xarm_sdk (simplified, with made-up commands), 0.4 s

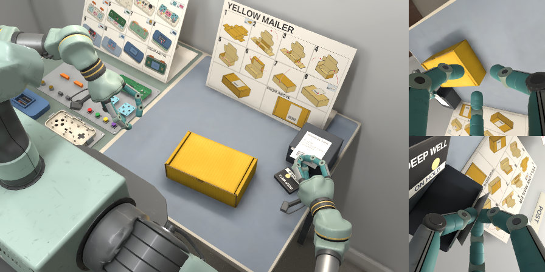R 595 -262 84, 75 65 -14, 10 9 99, 0, tips 0 -8 146, 6 4 144, -6 4 144. L 389 171 165, 7 -50 -87, -12 86 -50, 39, tips 0 28 146, 24 -14 147, -24 -14 147. Base. Camera -108 -425 1015, 52 36 -78, 57 -82 0
right.set_servo_cartesian([595.1, -262.5, 84.2, 98.1, 0.2, 130.8])
right.set_gripper_position(0)
right.move_thumb(0.0, -7.8, 145.6)
right.move_index(5.5, 4.3, 144.3)
right.move_middle(-5.9, 3.6, 144.3)
left.set_servo_cartesian([389.5, 171.5, 164.7, -149.9, 0.0, -172.3])
left.set_gripper_position(235)
left.move_thumb(0.0, 28.0, 146.3)
left.move_index(23.7, -13.5, 146.7)
left.move_middle(-23.9, -13.9, 146.8)
base.move(0.0, 0.0, 0.0)

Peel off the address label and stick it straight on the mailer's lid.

right.set_servo_cartesian([534.7, -258.3, 132.0, 98.1, -0.2, 131.2])
right.move_thumb(0.0, -0.8, 142.6)
right.move_index(-0.3, -0.7, 140.6)
right.move_middle(1.1, -0.4, 140.3)
left.set_servo_cartesian([388.4, 171.4, 165.3, -149.8, 0.1, -172.3])
left.move_thumb(0.0, 28.3, 146.4)
left.move_index(24.0, -13.6, 146.8)
left.move_middle(-24.0, -13.7, 147.0)
base.move(-0.1, 0.0, 0.0)
